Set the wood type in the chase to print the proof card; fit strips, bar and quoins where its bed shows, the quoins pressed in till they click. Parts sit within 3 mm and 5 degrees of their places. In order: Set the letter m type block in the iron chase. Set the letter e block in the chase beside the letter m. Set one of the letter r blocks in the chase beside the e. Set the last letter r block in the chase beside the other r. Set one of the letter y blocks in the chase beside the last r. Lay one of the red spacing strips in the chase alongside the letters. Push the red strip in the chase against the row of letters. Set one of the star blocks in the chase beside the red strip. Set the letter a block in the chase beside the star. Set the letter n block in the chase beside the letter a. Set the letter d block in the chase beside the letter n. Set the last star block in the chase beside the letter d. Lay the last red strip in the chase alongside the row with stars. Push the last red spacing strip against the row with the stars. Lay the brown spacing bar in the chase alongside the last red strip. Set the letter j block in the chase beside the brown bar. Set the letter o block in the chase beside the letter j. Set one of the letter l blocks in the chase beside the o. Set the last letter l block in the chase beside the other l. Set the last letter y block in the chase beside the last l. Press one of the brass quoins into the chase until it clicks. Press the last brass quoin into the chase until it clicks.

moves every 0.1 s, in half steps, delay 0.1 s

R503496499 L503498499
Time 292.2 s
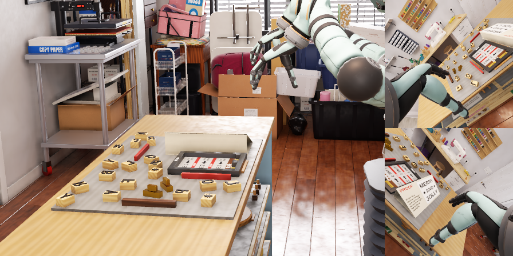C514 R563580765500600500401500516081t513490603i518589604m503590605e634571806 L552574644500600500599500484081t513510603i518411604m503410605e587558572

B501498503
R503498499 B504495512
B507489524
B511484535
B515479545
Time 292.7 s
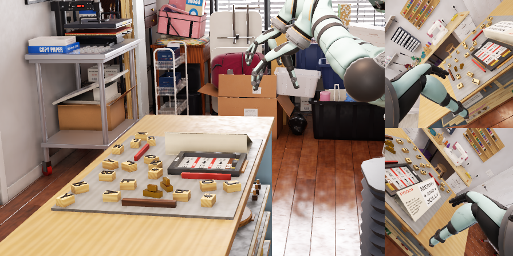C514 R555580761500600500400500510081t513490603i518589604m503590605e623571808 L552575640500600500600500490081t513510603i518411604m503410605e591558571

B518475554
B520472562
B522470569
B524467574
B525466576
